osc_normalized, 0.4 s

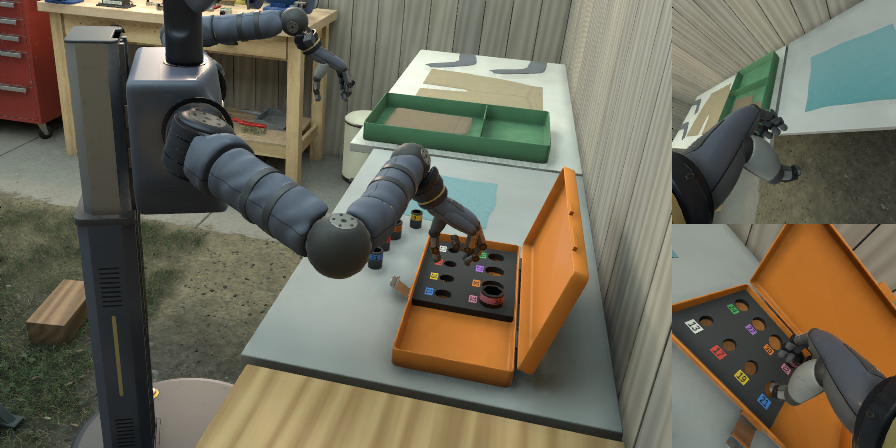R 549 -235 87, 0 1 -100, 99 -16 0, 43, tips 15 18 124, 24 76 125, 7 76 125, -10 40 66, -21 39 60. L 435 468 205, 0 0 -100, -100 -6 0, 60, tips 15 -9 124, 21 -84 126, 4 -85 125, -12 -85 122, -28 -87 109. Base. Camera 73 -1358 726, 19 88 -44, 98 -19 5

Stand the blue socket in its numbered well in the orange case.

[-0.409, 0.433, -0.012, -0.019, -0.005, -0.402, 0.10, 0.000, 0.000, 0.000, 0.000, 0.000, 0.000, 0.000, 0.000, 0.000, 0.000, 0.000, 0.000, 0.000, 0.000, 0.000, 0.000, 0.000, 0.000, 0.000, 0.000, 0.000, -0.25, 0.000, 0.000, 0.000, 0.000, 0.000, 0.000, 0.000, 0.000, 0.000, 0.000, 0.000, 0.000, 0.000, 0.000, 0.000, 0.000, 0.000, 0.000]
